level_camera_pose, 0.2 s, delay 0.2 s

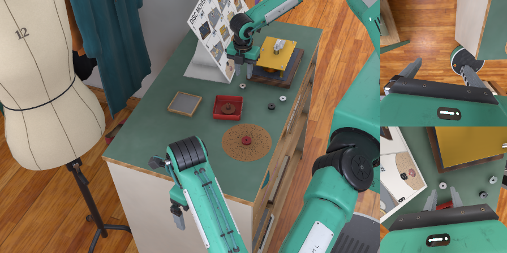R 101 1138 1300, 1 100 0, 90 -1 -44, 34. L -74 986 633, 0 100 0, 57 0 82, 110. Base. Camera 1209, -6 73 68, 100 9 0
R525785575501600500590499456034 L482747408500600500557500582110 B500500500

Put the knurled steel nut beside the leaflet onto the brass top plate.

R524791574500600500593499464034 L482746408500600500557500582110
